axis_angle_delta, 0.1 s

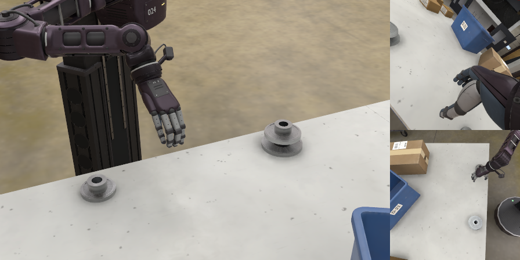R 386 -423 108, 1 0 -100, 88 -48 1, 65, tips 13 0 105, 18 78 106, 3 78 105, -11 79 102, -23 77 91. Camera 843 -1206 685, -38 75 -54, 90 44 -1

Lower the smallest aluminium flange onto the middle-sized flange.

position: -4.1 -4.6 -0.2; rotation: -0.40 0.85 -0.34 0.3; gripper: 6.5; thumb: 0.0 0.0 0.0; index: 0.0 0.1 0.0; middle: 0.0 0.0 0.0; ring: 0.0 0.0 0.0; little: -0.1 0.3 -0.1
